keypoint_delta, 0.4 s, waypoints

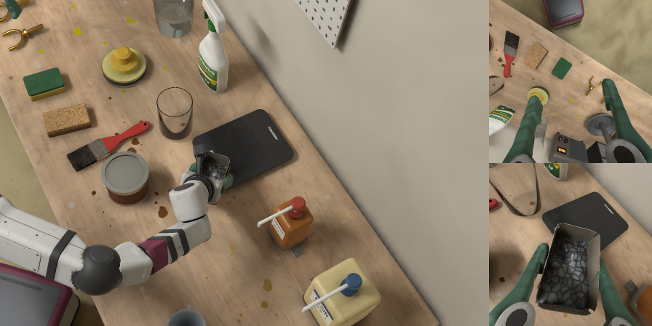R 7 1213 629, 21 73 66, 95 0 -31, 71. L -487 987 916, 0 100 0, -96 0 26, 100. Camera 1293, 6 87 48, 100 -7 0

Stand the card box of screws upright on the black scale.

R515496582585501493535500440 L498500501501501499501500499
